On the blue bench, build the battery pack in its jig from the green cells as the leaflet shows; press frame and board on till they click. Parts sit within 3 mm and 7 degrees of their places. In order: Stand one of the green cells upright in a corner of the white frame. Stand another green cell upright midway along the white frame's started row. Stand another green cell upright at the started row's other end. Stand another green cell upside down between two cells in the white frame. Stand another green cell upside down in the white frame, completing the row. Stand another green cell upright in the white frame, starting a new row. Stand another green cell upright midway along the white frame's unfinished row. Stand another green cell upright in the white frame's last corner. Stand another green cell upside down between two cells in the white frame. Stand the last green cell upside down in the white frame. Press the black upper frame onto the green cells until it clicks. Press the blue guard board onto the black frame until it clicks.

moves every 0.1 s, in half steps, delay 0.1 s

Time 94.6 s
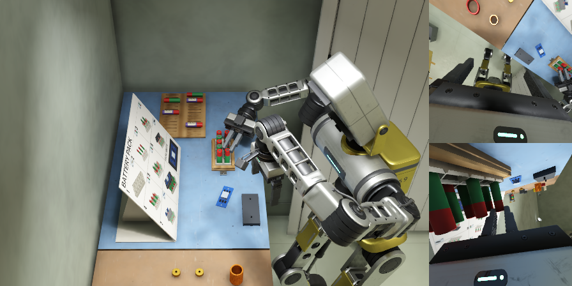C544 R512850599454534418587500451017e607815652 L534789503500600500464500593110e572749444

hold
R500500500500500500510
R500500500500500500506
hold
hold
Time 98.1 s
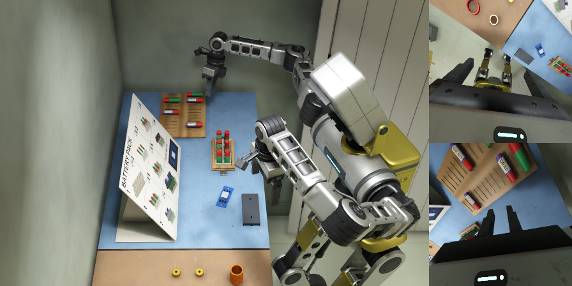C544 R496849676484598486537519591027e572796660 L534789503500600500464500593110e572749444

R483518552527474513500
R486520547527474513500e509506500
R488518541527474513500e511510501
R489518535527474513500e515510501
R489518530527474513500
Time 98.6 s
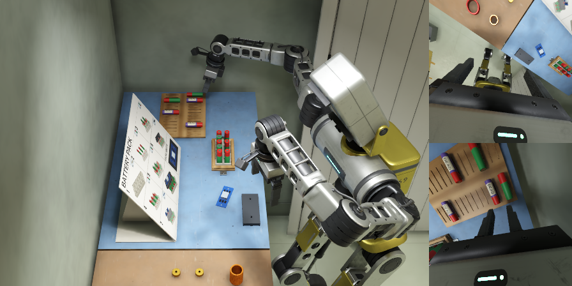C544 R491854690471596507509496599027e574797660 L534789503500600500464500593110e572749444

R491518522521482511500
R494518517511490505500
R496512512504496502500
hold
R500500500
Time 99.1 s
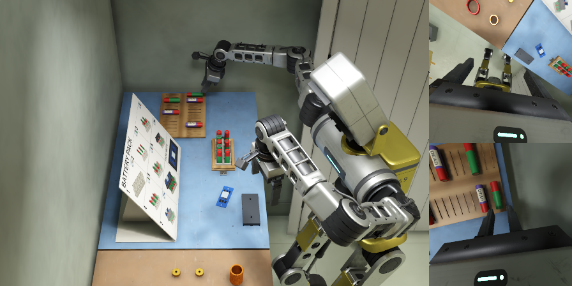C544 R490858694466593513500486599027e575798660 L534789503500600500464500593110e572749444

hold
hold
R500514500500498500500
R501532503500494500500
R499538502
R500534500
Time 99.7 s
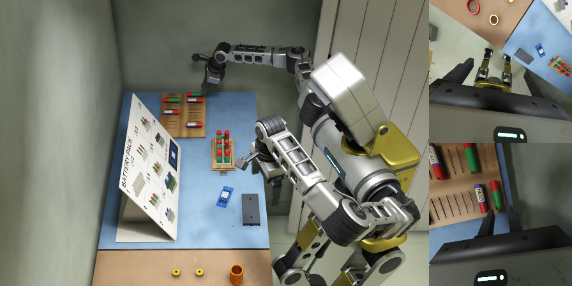C544 R490862695466593512498486599027e574798660 L534789503500600500464500593110e572749444

R500522500
R500512500
hold
hold
R500502500500500500486
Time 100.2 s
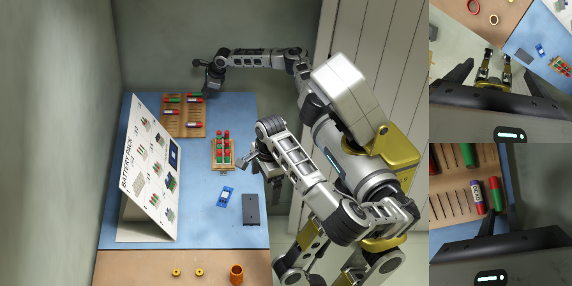C544 R490866694465593512497486599027e573798660 L534789503500600500464500593110e572749444

hold
hold
hold
R501500498498500499500
R500490496491508496500
R500480491482516491500
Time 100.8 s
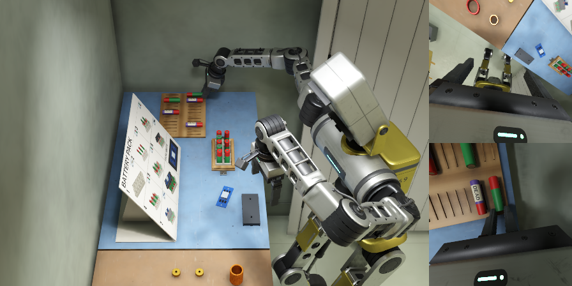C544 R490866694467594511500489599017e573798660 L534789503500600500464500593110e572749444

R502470483479522488500
R506466474476524486500
R508462466474526485500
R509462460474526485500
R512462454474526485500
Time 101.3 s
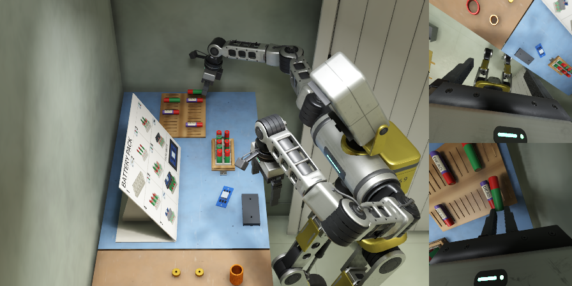C544 R491856687480598495522509597017e568796660 L534789503500600500464500593110e572749444

R513460451474526485500
R513458446474526485500
R516458441473526487500
R517460439473526487500e506510501
R518460437474526485500
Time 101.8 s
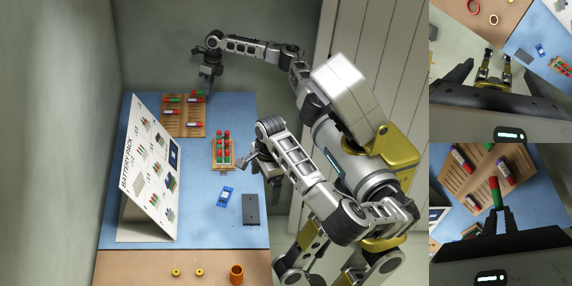C544 R496845672489596475547527584017e569796660 L534789503500600500464500593110e572749444

R519460436474526485500
R520462434474526485500
R520464434474526485500
R520464434473526487500
R520466434473526487500
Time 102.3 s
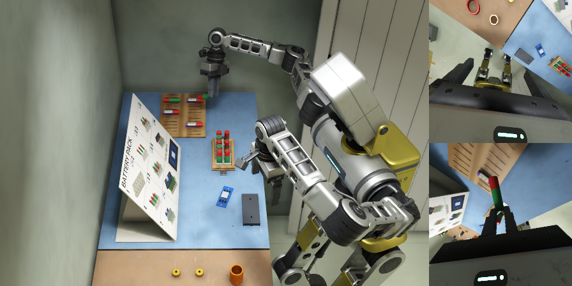C544 R501835654494589455569536562017e573798660 L534789503500600500464500593110e572749444

R520468434474526485500
R519472436472526484500
R518474437471526486500e527514500
R520478438473526487500e530518499
R519482440474526485500e532518498
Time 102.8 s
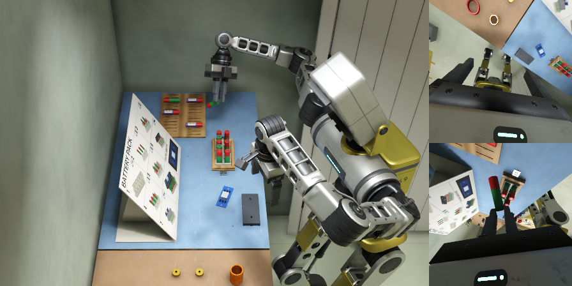C544 R506828636491577436586538534017e580801660 L534789503500600500464500593110e572749444

R517486444474526485500
R517490448474526485500
R514494453474526485500
R514500458473526487500
R512508462473526487500
